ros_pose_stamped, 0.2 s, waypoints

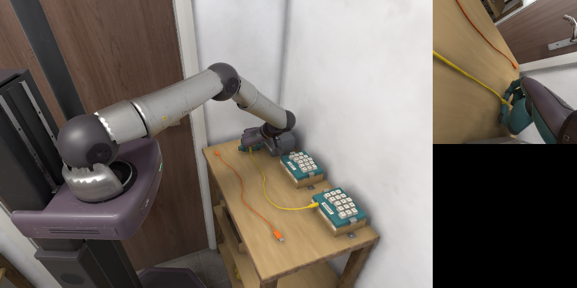R 402 486 800, -3 47 -88, -100 -6 0, 0, tips 18 35 105, 20 58 107, 6 43 72, -10 40 64, -21 39 58. Base. Camera 370 -412 1508, -10 80 -60, 100 7 -7
pose: {position: {x: 0.4020, y: 0.4861, z: 0.7996}, orientation: {x: -0.708, y: 0.664, z: 0.176, w: 0.165}}
gripper: {position: 0.0000}
thumb: {thumb_x: 0.0181, thumb_y: 0.0355, thumb_z: 0.1055}
index: {index_x: 0.0201, index_y: 0.0580, index_z: 0.1069}
middle: {middle_x: 0.0065, middle_y: 0.0430, middle_z: 0.0719}
ring: {ring_x: -0.0097, ring_y: 0.0404, ring_z: 0.0638}
little: {little_x: -0.0210, little_y: 0.0388, little_z: 0.0579}
base: {forward: 0.0000, left: 0.0000, turn_left: 0.000}

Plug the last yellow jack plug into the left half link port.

pose: {position: {x: 0.4023, y: 0.4845, z: 0.7980}, orientation: {x: -0.706, y: 0.666, z: 0.175, w: 0.165}}
thumb: {thumb_x: 0.0191, thumb_y: 0.0437, thumb_z: 0.1012}
index: {index_x: 0.0206, index_y: 0.0498, index_z: 0.1028}
middle: {middle_x: 0.0065, middle_y: 0.0430, middle_z: 0.0689}
ring: {ring_x: -0.0097, ring_y: 0.0402, ring_z: 0.0594}
little: {little_x: -0.0200, little_y: 0.0388, little_z: 0.0549}
base: {forward: -0.0004, left: 0.0001, turn_left: 0.000}
